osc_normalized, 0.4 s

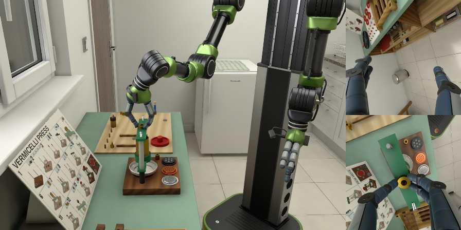R 685 -112 235, -5 3 -100, -58 81 6, 19, tips 0 -19 145, 12 17 147, -12 18 146. L 473 365 168, 67 24 -70, -66 -24 -71, 126, tips 0 75 145, 12 -74 147, -12 -74 147. Base. Camera 1292 731 683, -62 -69 -37, -74 67 1

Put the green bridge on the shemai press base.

[-0.005, 0.001, 0.133, 0.000, 0.000, 0.000, 0.44, 0.000, -0.056, 0.003, 0.000, 0.068, 0.003, 0.000, 0.056, 0.002, 0.000, 0.000, 0.000, 0.000, 0.000, 0.000, -1.00, 0.000, 0.000, 0.000, 0.000, 0.000, 0.000, 0.000, 0.000, 0.000, 0.000, 0.000, 0.000]
